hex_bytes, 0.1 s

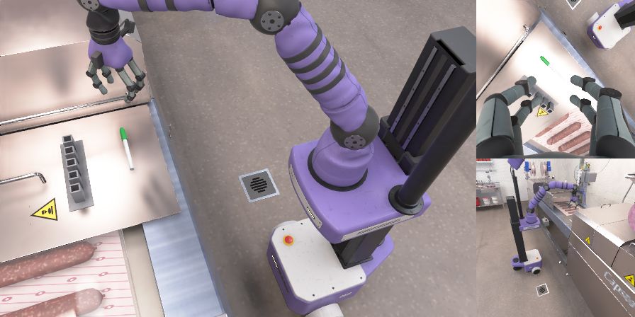R -245 708 710, 0 100 0, 92 0 -39, 53, tips 18 -38 147, 18 32 147, -18 32 147, -18 -32 147. Camera 1838, 4 81 59, 100 -5 0

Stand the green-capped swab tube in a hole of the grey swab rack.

8067A287A7FF809715AA58007B18008007D87F38007D87F38008287F3
